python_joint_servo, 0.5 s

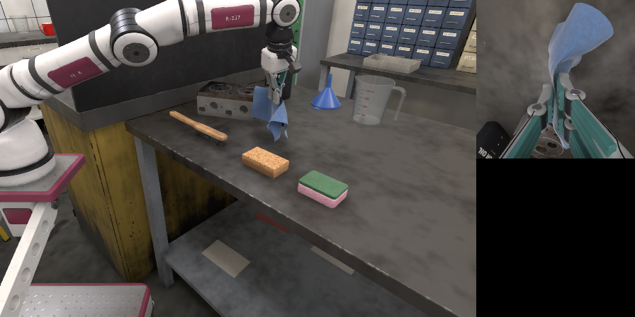R joints 92 62 36 27 -17 88 -104, 456 -715 994, 27 -5 -96, -45 88 -17, 2. Torso joints 316. Camera -402 -585 1281, 86 -2 -50, -2 -100 1
arm.servo_j([1.611, 1.085, 0.622, 0.480, -0.290, 1.540, -1.821])
arm.gripper.move(0.002)
torso.move(0.316)

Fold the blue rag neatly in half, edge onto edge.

arm.servo_j([1.701, 1.082, 0.687, 0.463, -0.138, 1.642, -1.631])
arm.gripper.move(0.005)
